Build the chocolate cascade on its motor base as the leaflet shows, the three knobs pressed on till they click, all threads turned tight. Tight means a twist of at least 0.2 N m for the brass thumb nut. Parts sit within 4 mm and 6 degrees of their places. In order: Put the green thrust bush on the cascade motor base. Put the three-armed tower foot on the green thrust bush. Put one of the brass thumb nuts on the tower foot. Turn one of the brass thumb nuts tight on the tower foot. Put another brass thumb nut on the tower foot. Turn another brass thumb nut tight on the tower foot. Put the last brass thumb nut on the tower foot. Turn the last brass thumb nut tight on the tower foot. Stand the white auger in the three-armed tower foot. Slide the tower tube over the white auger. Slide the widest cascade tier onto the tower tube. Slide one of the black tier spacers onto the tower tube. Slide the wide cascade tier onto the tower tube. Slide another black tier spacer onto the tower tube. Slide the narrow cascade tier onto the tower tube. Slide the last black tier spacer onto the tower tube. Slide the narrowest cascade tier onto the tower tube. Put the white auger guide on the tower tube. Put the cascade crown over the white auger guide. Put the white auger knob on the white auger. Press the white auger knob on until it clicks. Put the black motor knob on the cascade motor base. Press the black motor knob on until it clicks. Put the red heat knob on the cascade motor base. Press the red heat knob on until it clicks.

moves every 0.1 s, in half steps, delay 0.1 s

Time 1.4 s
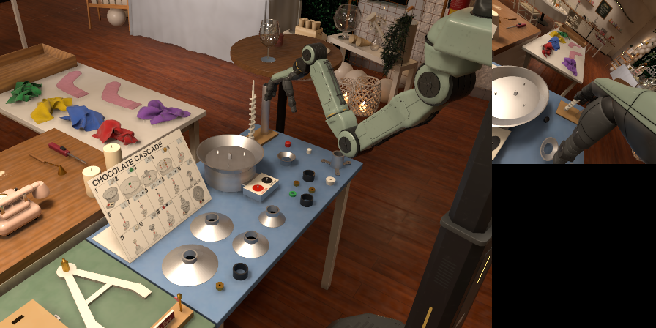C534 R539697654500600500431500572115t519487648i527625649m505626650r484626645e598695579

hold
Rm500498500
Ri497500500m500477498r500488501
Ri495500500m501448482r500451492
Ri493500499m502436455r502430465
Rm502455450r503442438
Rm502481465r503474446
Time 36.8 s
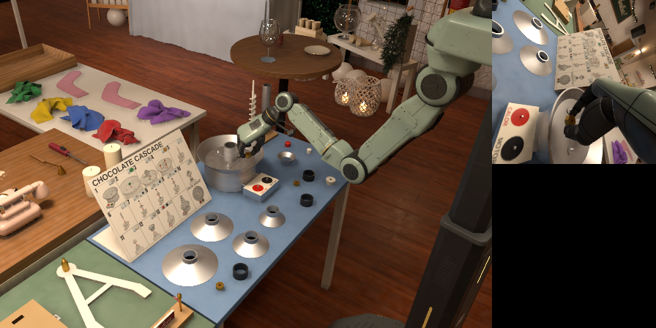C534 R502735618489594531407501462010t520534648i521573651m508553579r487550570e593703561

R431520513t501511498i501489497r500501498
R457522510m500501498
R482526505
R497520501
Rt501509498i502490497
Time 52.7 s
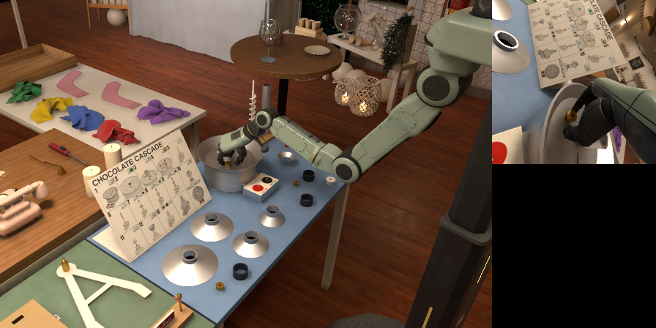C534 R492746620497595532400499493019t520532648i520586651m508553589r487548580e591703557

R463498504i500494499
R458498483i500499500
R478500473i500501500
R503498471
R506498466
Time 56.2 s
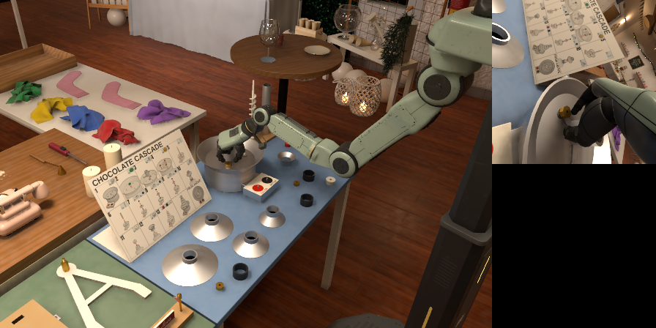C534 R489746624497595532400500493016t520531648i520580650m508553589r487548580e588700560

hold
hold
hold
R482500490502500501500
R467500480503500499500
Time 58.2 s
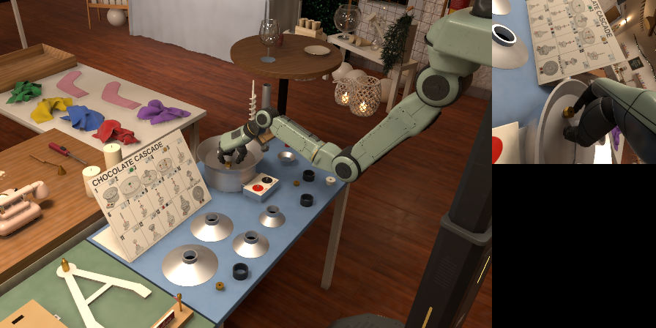C534 R491746624497594534400499493017t520531648i520582650m508553589r487548580e589701559

R460498477i500499500
R481498470
R506500470i500501500
R505500465t504504500
R495498461t507505500
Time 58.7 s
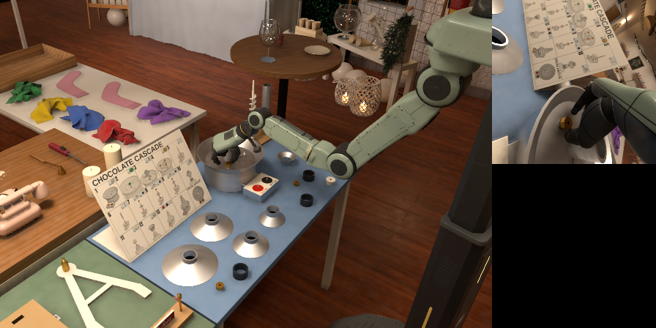C534 R486746619497594534400500493021t514527648i520581650m508553589r487548580e588702556

R506498463t508508500
R524500475t506511499
R539502500t501505500
R540500520t499499500
R519500530t498497500
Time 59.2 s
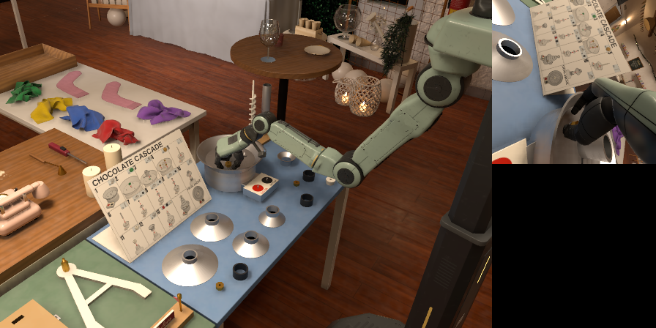C534 R490746613497594534400499493014t522534649i520581650m508553589r487548580e592705552

R494500530t498498500
R496502538501502498500i499498500
R506502545
R497502537i499494499
R475498522i500492499
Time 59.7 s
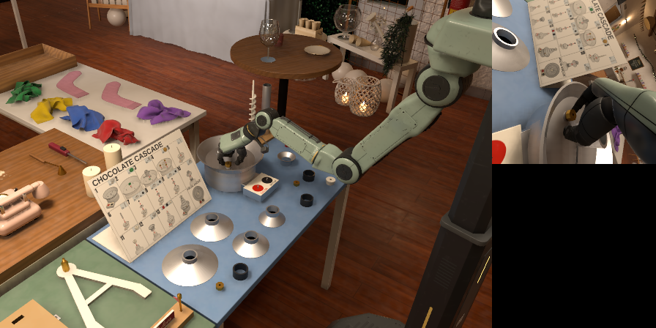C534 R492746622497594534400500493018t520531649i520584651m508553589r487548580e590702558

R461498497i500498499
R459500479i500501500
R481500470
R505498472
R504498466
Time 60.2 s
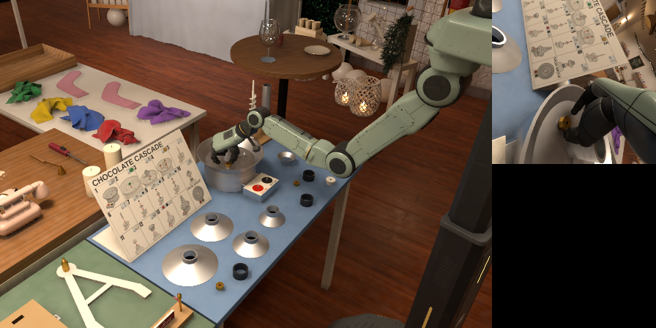C534 R486746620498594534400500493020t515528649i520581650m508553589r487548580e587701557

R495498461t507505499
R507500461t509507499
R522500474t507510499
R521502502t502505499
R510500524t499500500
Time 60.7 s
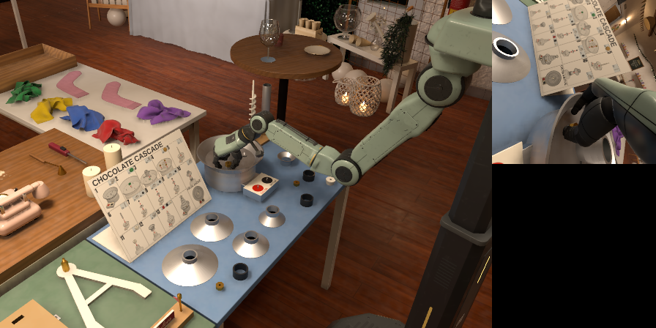C534 R488746612497594534400500493016t522532648i520581650m508553589r487548580e590704553

R503500521t498498500
Rt498498501
hold
hold
hold
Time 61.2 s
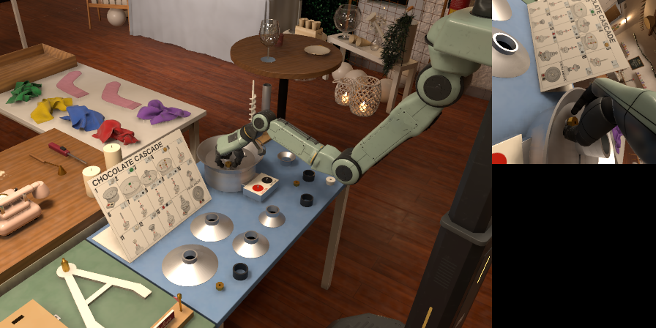C534 R489746616497594534400500493017t520531649i520581650m508553589r487548580e590704554

hold
hold
R500500500
hold
hold
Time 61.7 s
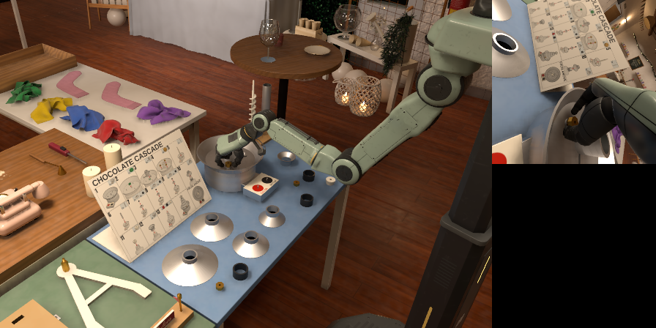C534 R489746616497594534400500493017t520531649i520581650m508553589r487548580e590704554

R501500503500492500500
R501500503500484500500
R502498504500476500500
R502500504500470500500
R504500505500466500500
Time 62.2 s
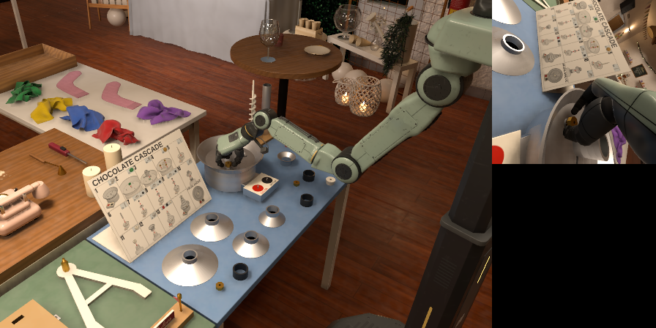C534 R489745617493594534402500479017t520531649i520581650m508553589r487548580e590702557

R502500504500464500500
R501500506500462500500
R501500506498462499500
R501500506498464499500
R502500504498464499500
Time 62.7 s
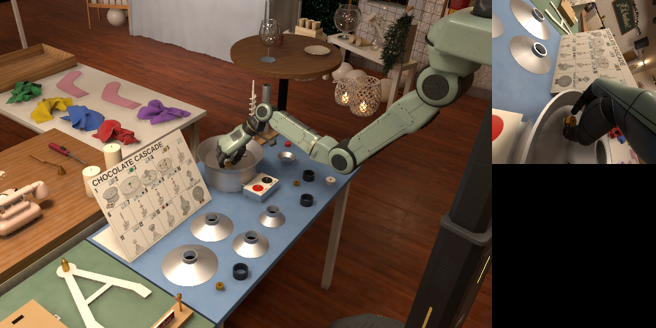C534 R489746618483594530414500450017t520531649i520581650m508553589r487548580e588699564

R504498505500466500500
R503498507500468500500
R501500503498476499500
R501500503498484499500
hold
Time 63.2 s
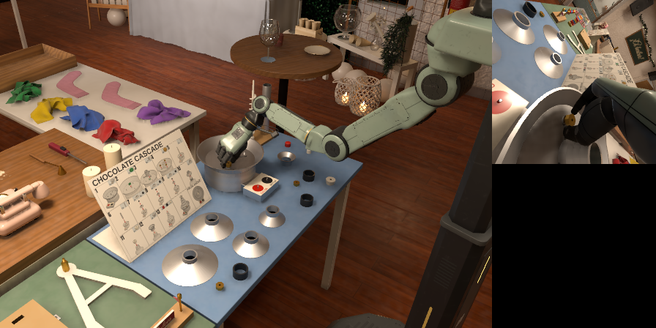C534 R489746618474594523434500425017t520531649i520581650m508553589r487548580e583691572

R500500500500498500500
hold
R500498500
Rt500503500i500498500
Rt499507500i500495500
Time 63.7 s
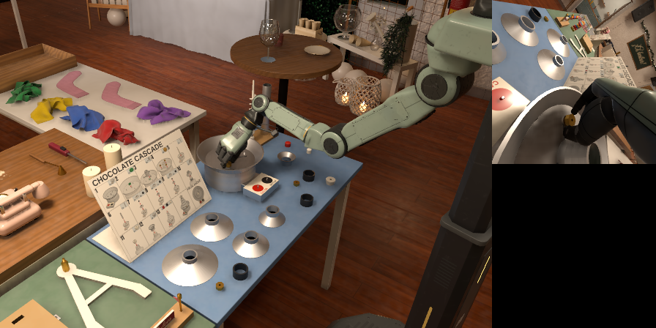C534 R489745619474594522435500424016t520531649i520581650m508553589r487548580e582691573

hold
Rt500506500i501495500
Rt500502499i500499500
Rt501515495i502487496m500500499r500500498
Rt503527490i504475490m500500496r500500496
Rt504536485i506466485
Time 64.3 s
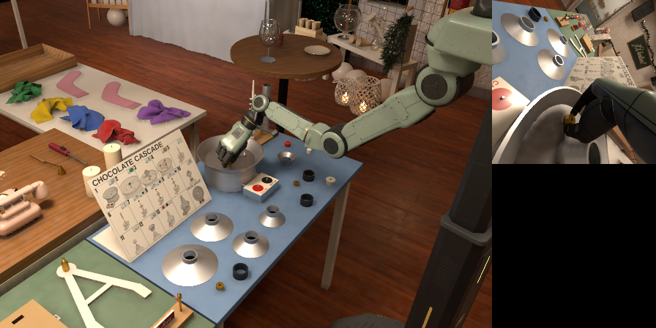C534 R490745619474594522435500424008t519537649i521576650m508553589r487548579e582691573

Rt504535486i506468486m500500496r500500496
Rm500500496r500500497
Ri505468486m500500496r500500497
Rm500500496r500501497
hold
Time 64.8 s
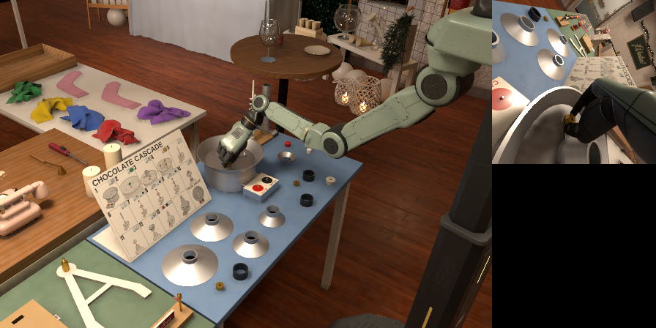C534 R489746619474594522435500424007t519538649i521575650m508553582r487548573e582691573

R500500500500502500500m500500497r500501497
R498500499500512500500m500500497r500501497
R497500498500524500500
R497500498500530500500m500501497r500501498
R497500498500530500500
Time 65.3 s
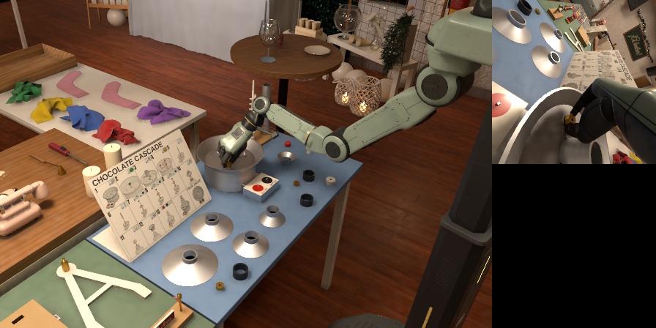C534 R489746619477594525426500432007t518538649i521575649m509553577r487550569e584693571

R496500499500530500500
R496498499502530501500t509535486i506469487r500501499
R497498501503530499500
R496498502503530499500
R496498502502530501500
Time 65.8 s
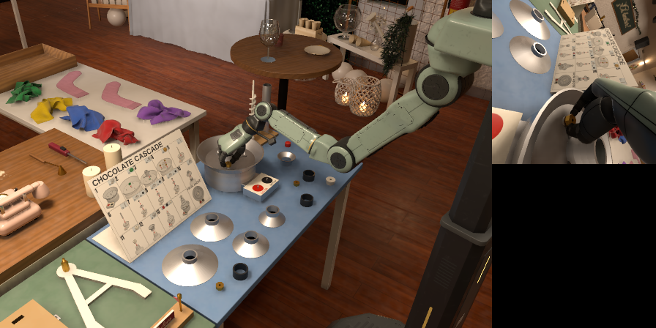C534 R489746618485594530411500455008t515537648i521574649m509554575r487551567e587698564

R497498501500532500500
R496498502500532500500t511536485i505470487
R496498502503530499500
R499500502503530499500
R498500499501530498500t511537485i499471487
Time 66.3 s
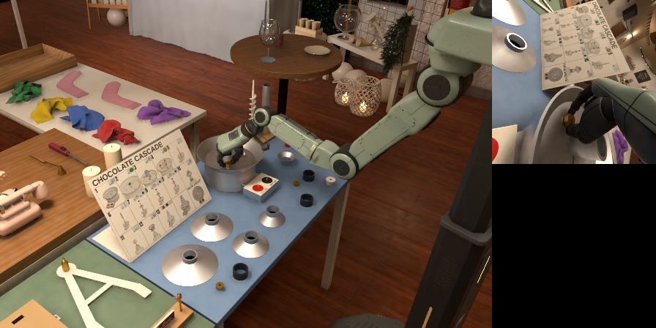C534 R489745619494594533401500485007t516537649i529572649m509554575r487551567e589702558

R499500497501530498500
R498500499501530498500t515536485i499471487
R499500502503530499500
R499498502503530499500t518537485i503472488
R501498503501520498500i504473489
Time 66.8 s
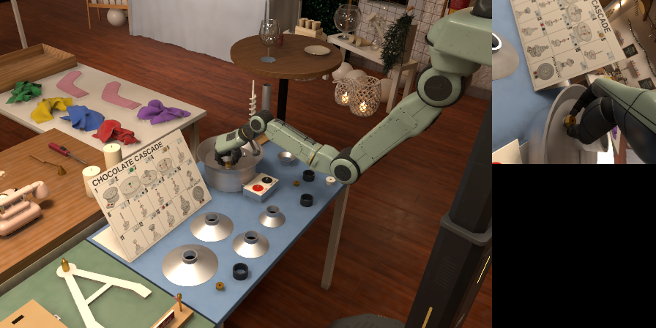C534 R489746618503594534401500511008t513536648i521572649m509554575r487551567e589703554

hold
hold
Rt518538484i502472488
hold
hold
R500500500t513529490i499476490
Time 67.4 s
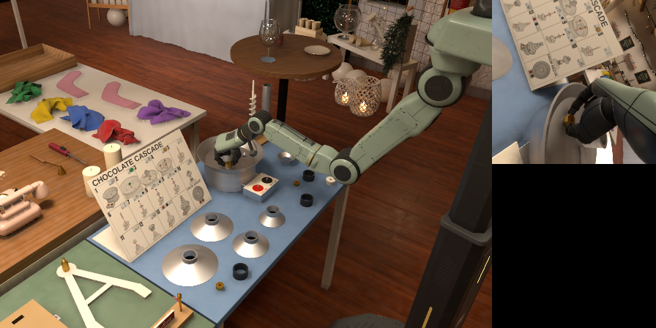C534 R489745619504594534401500514008t517537649i527573649m509554575r487551567e588703554

R502500501t504510498i498491498
Rt499500500i499500500
Rt500499500i500501500
R502500504501496498500
R503500502501488498500t501500500i500501500
R502500501500482500500t501498500i500502500
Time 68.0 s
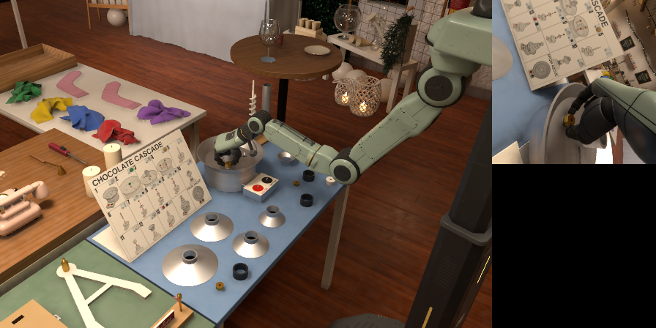C534 R489745619504594534401500513011t516534649i527575650m509554575r487551567e588703554

R503500499500476500500t502494499i499506500m500499504r500499504
R503500499500470500500t502496499i497508500m500498508r500498506
R503500499498468499500t502498500i496506500m500498509r500499506
R501500498498472499500i496502500m499499508r500499507
R501500498500476500500t501501500i496499500m499500506r500499506
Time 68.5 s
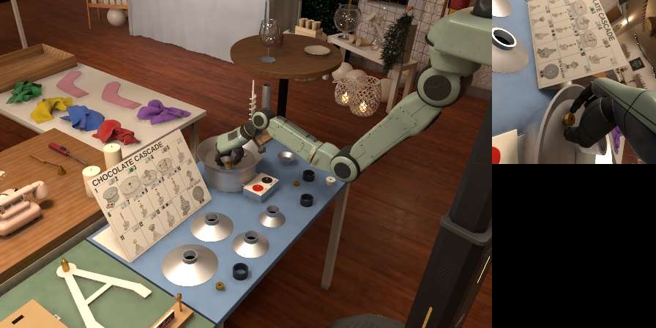C534 R489746619497594534401501489019t518530648i524583650m509552583r487550572e589702557

R502500501500482500500t501501500i497498500r500499505
R500500500500488500500m500501502
hold
R500500500498498499500
Ri500499500m500500501
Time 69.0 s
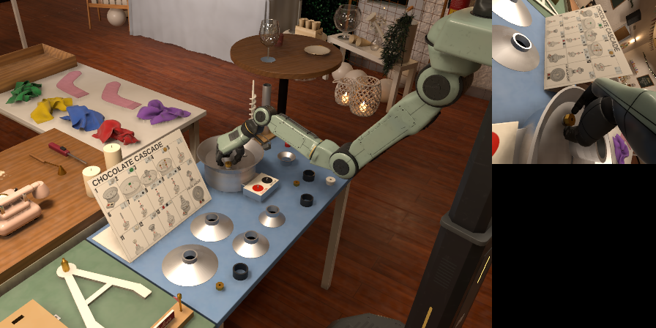C534 R489746619492594534403501474017t519531649i520582650m508552589r487549579e589701559

hold
hold
hold
R501500498
hold
hold
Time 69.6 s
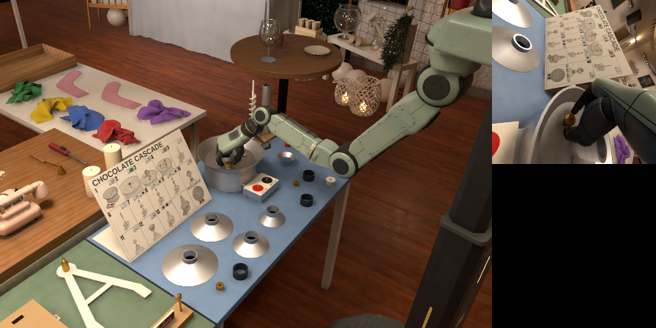C534 R489746619492594533403501474017t519531649i520582650m508552589r487549579e589701559

hold
Rt500503500i500497500
Rt500505500i500496500
Ri500495500
Rt500504500i500495500
Rt500499500i500495500
Rt500501500i500499500
Rt501513496i502487496m500500498r500500499
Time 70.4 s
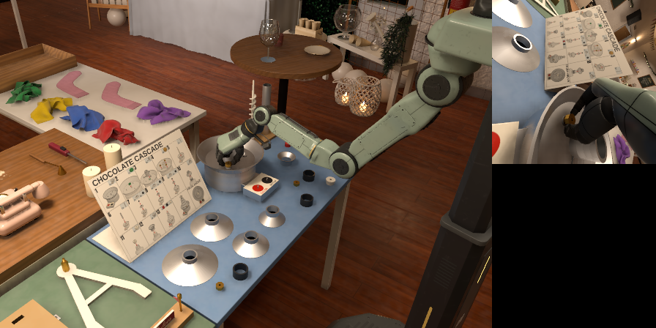C534 R489746619492594533403501474010t519535649i521576650m508552590r487549579e589701559

Rt503527491i504475491m500499496r500500496
Rt504535486i506467485
Rt504533487i506468486m500500496r500500496
Rt504534487i506467486m500500496r500500497
Rm500500496r500500497
Rm500500496r500501497
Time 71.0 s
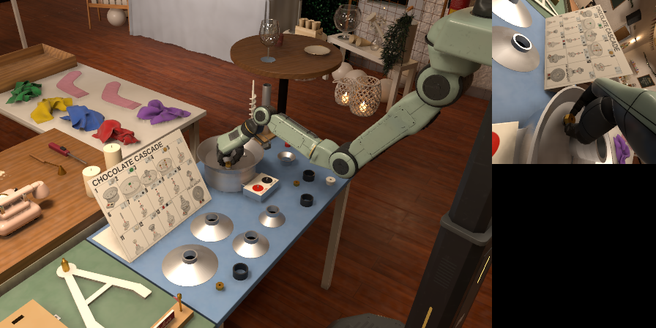C534 R489746619492594533403501474007t520537648i521574650m508552584r487549574e589701559

hold
Rm500500496r500501497
R498500499500506500500
R498500499501518503500m500501497r500501497
R497500498501526503500
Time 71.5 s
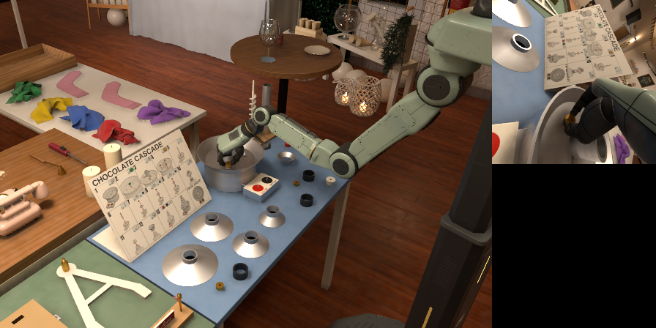C534 R489746619493594533403501478007t519537648i521574650m508552578r487550569e589702558

R497500498502530501500
R497500501500530500500i506468486m500501499r500501499
R497500501500530500500t509535486
R497498501501530498500
R498498503501530498500
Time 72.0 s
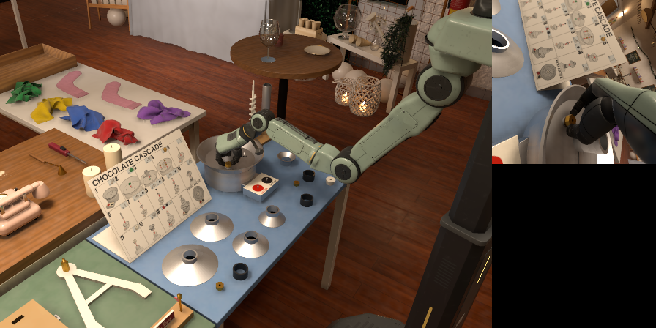C534 R489746618501594534400499505008t514537648i521573650m508554576r487552567e589703554

R498498503503530499500
R501498503503530499500t514536486i505471487
R502498504501524498500t516536486
hold
Rt518536486
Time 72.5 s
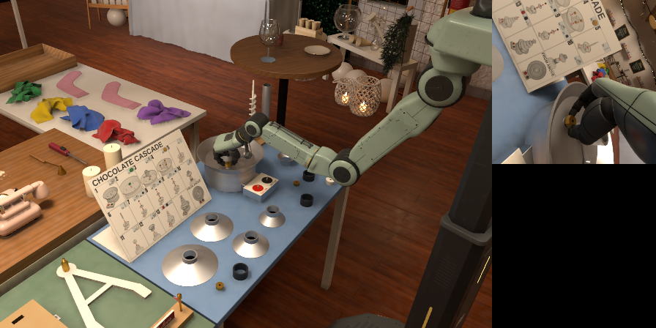C534 R488746618508594533404499527007t511536648i525572649m508554576r487552567e587703552

R502498501501502498500
Rt519536486
hold
Rt520537485
hold
Rt521537485
hold
Rt521538484i501472488
Rt512520495i500485495
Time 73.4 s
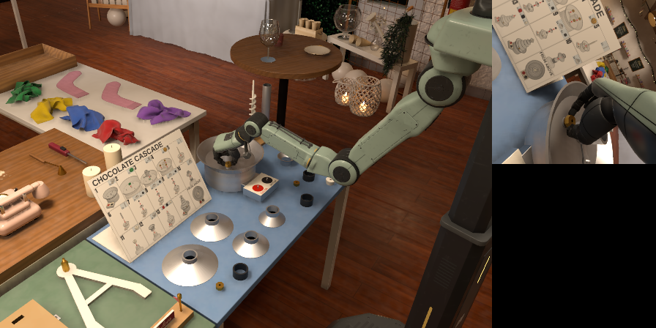C534 R488746619509594533404499527008t513536648i525571649m508554576r487552567e587703552

Rt499500500i499500500
R503500499t499499500i499500500
Ri500501500
Rt501500500
R502500501500502500500t501499500i500500499
Rt501495499i499503499m500500501r500500501
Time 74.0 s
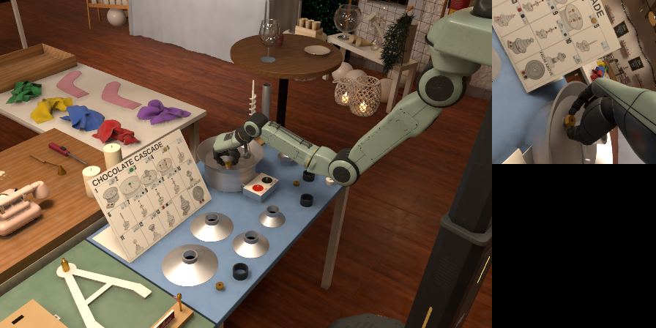C534 R489746618509594533404500528011t512534649i526575650m508554576r487552567e587703552

Rt504491499i498510500m500499506r500498506
Rt505491500i497516501m500498509r500497508
Rt505491501i495515501m500498509r500497508
Rt503494501m500500507r500499506
Rt502496500i498502500r500500504
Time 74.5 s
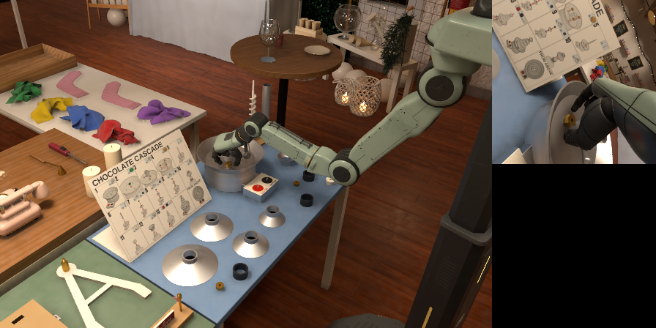C534 R489746619509594533404499529030t518522649i521592650m508551586r487548576e587703552

Rm500501503
hold
Rr500500501
hold
R500492500
R500480500
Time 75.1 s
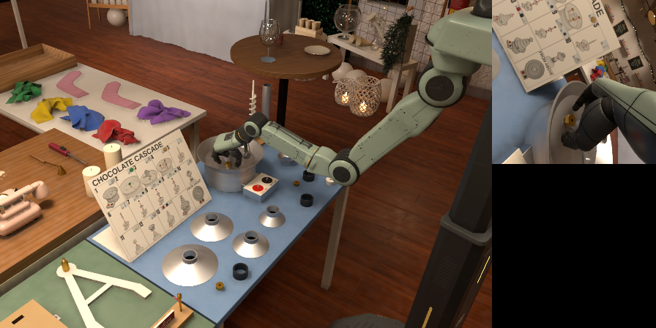C534 R489746619509594533404500529034t519520648i520593650m508553590r487548579e587703552

R501468498
R502464497
R504464483
R511466462
R522472435498498499500
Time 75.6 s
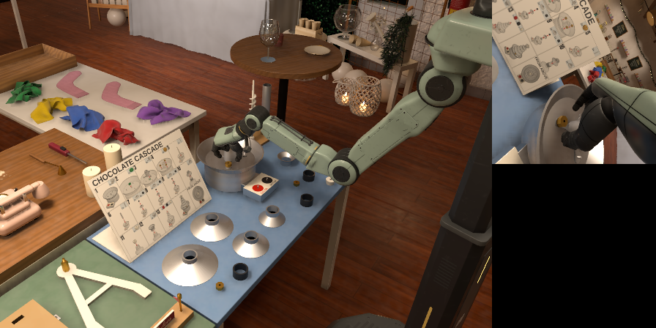C534 R489738617509594533404499529034t519520648i520593650m508553590r487548580e586703552

R530476417498496499500
R534482404498496499500
R536488401
R537494399497498498500
R535496398497496498500
